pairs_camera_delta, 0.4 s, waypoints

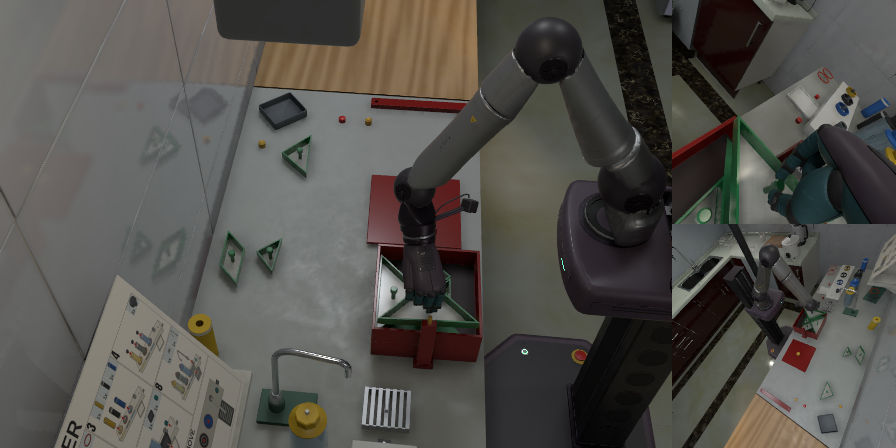R 179 151 1479, 1 65 76, 18 75 -64, 3, tips 16 34 124, 16 59 125, 7 45 62, -11 43 56, -22 42 51. Base. Camera 1363, 0 -65 -76

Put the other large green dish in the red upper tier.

position x=+0 y=+15 z=+11 rotation rx=+0.0 ry=+0.4 rz=+0.6 grip=-3 thumb thumb_x=+1 thumb_y=+8 thumb_z=-2 index index_x=+1 index_y=-9 index_z=-3 middle middle_x=+0 middle_y=+0 middle_z=+0 ring ring_x=+0 ring_y=+0 ring_z=+0 little little_x=+1 little_y=-1 little_z=+1 | base forward=+0 left=+0 turn_left=+0.0
